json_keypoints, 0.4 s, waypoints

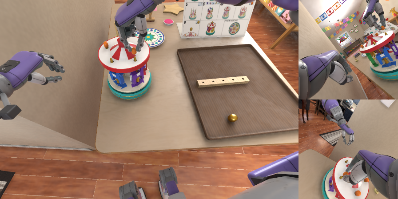R 505 -77 964, 0 0 -100, 31 95 0, 3, tips 16 33 125, 16 58 126, 6 45 62, -10 43 56. L 526 176 908, 43 -24 -87, -76 42 -50, 10, tips 15 -34 125, 21 -60 126, 4 -59 125, -12 -60 122. Base. Head -18 59. Camera 175 -20 1204, 48 -16 -86, -31 -95 0
{"right": {"points": [504.7, -77.2, 1084.4, 501.2, -88.5, 964.4, 508.5, -66.2, 964.4], "thumb": [16.4, 33.0, 124.6], "index": [16.4, 58.1, 125.9], "middle": [6.4, 44.9, 62.4], "ring": [-10.4, 43.5, 55.8]}, "left": {"points": [474.3, 205.0, 1012.1, 515.0, 182.2, 900.5, 537.8, 169.4, 915.6], "thumb": [14.6, -34.2, 124.5], "index": [21.0, -59.5, 125.7], "middle": [4.1, -59.2, 125.0], "ring": [-12.4, -60.2, 121.7]}, "base": [0.0, 0.0, 0.000], "head": [-0.318, 1.036]}

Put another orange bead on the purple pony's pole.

{"right": {"points": [504.5, -77.9, 1076.4, 502.0, -86.6, 956.3, 508.1, -67.5, 956.4], "thumb": [17.5, 44.1, 121.5], "index": [17.8, 48.1, 122.6], "middle": [6.3, 44.8, 62.2], "ring": [-10.4, 43.5, 55.7]}, "left": {"points": [474.0, 204.6, 1012.3, 514.6, 181.8, 900.6, 537.7, 168.8, 915.8], "thumb": [14.6, -33.9, 124.3], "index": [21.0, -59.7, 125.7], "middle": [4.1, -59.6, 125.0], "ring": [-12.5, -60.7, 121.8]}}
